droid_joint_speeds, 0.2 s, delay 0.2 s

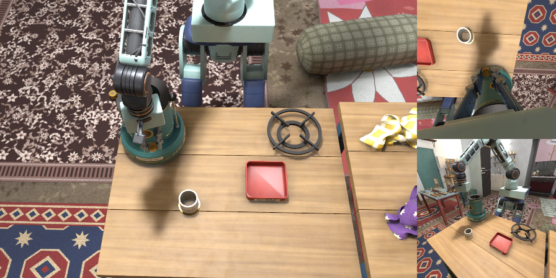R joints 37 36 21 96 -17 52 -27, 512 -192 218, -1 0 -100, 32 -95 0, 22. Torso joints 388. Base. Camera 1042 11 1134, -51 -4 -86, -4 100 -3

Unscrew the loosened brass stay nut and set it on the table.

[-0.34, 0.30, -0.45, -0.13, 0.30, -0.23, 1.39, 1.00, 0.000, 0.000, 0.000, 0.00]
